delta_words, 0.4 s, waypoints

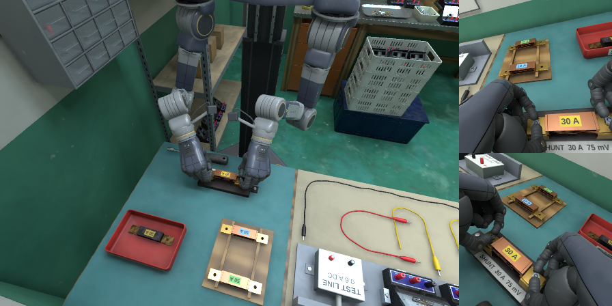R -62 596 416, 37 93 4, 8 1 -100, 0, tips 18 35 106, 19 56 107, 6 43 73, -9 40 64, -21 39 58. L 32 595 389, -37 93 -2, -8 -1 100, 0, tips 18 -35 106, 19 -55 108, 6 -44 72, -10 -40 64, -21 -39 57. Base. Camera 633, 0 77 64, 100 0 0

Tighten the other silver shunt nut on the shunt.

R near 1 cw 45t500506498i501494497m500500496r499500496l501501496 L left 1 away 2 cw 46t501492497i501507496m500500495r500500496l501499497 B500500500
